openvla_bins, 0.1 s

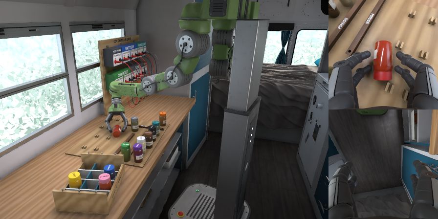R 476 -202 1791, 0 93 36, -86 -19 47, 126, tips 18 -74 147, 18 74 147, -18 74 147, -18 -74 147. L -270 114 1341, 7 96 -28, -99 4 -11, 55, tips 19 35 146, 18 -35 146, -18 -35 146, -18 35 146. Base. Camera 634, 0 -93 -37

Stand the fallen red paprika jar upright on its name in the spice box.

128 128 128 128 128 128 255 128 128 128 128 128 128 128 128 128 128 128 128 128 128 128 128 128 128 92 128 126 128 128 130 128 128 130 128 128 126 128 128 128 128
